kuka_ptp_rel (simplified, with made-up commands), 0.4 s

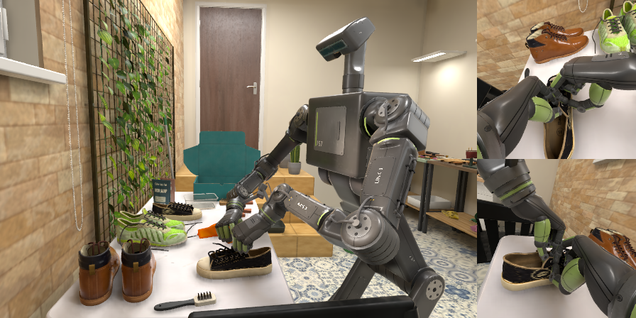R joints 20 43 -55 104 79 -23 -18, 385 -35 63, -4 54 -84, 68 63 37, 0, tips 19 37 106, 23 51 107, 7 44 64, -10 42 57, -22 41 52. L joints 36 26 -81 115 2 -79 100, 381 -14 64, 5 -32 -94, -99 -14 0, 0, tips 14 -39 125, 16 -52 126, 6 -43 66, -10 -41 59, -22 -40 53. Torso joints 452. Base. Camera 643 811 467, -29 -95 -13, -96 29 2

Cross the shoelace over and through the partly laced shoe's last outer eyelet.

R: GRIP(7.9)
R: SET_thumb({thumb_x -0.6, thumb_y -7.8, thumb_z 2.6})
R: SET_index({index_x -1.8, index_y 10.4, index_z 1.8})
R: SET_middle({middle_x -0.8, middle_y 0.9, middle_z 7.7})
R: SET_ring({ring_x 0.1, ring_y -1.8, ring_z 5.4})
R: SET_little({little_x 0.8, little_y -2.6, little_z 5.1})
